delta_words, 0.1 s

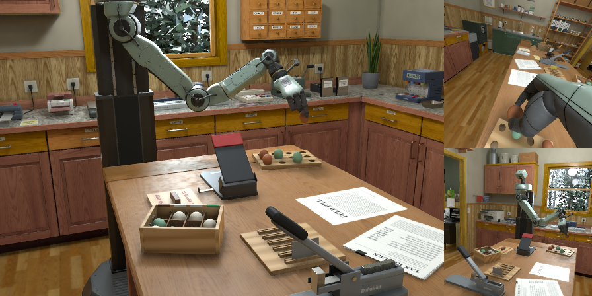R 322 354 1741, 39 92 7, 15 1 -99, 17, tips 19 31 148, 21 81 150, 8 54 76, -14 51 68. Base. Camera 574, -1 27 96, 100 2 0

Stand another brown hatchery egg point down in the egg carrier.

R left 25 up 18 near 46 cw 4 tipright 2 close 15t502518495i503481495m500500500r500500500 B500500500
